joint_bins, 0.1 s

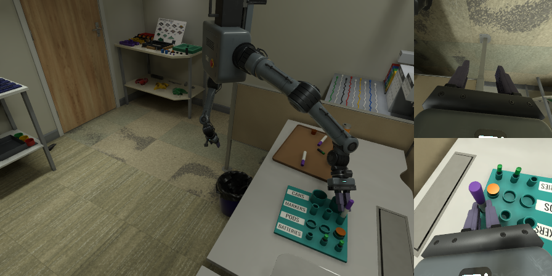R joints 63 81 -107 71 -58 -40 13, 251 -821 806, -21 -73 -65, -96 28 0, 17. L joints 8 19 -125 58 34 -62 131, 69 224 441, 42 28 -87, -56 83 0, 60. Torso joints 404. Base. Camera -517 -1295 1581, 27 79 -56, 96 -29 4

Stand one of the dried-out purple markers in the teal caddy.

128 128 128 128 128 128 128 75 128 128 128 128 128 128 128 163 128 128 128 128
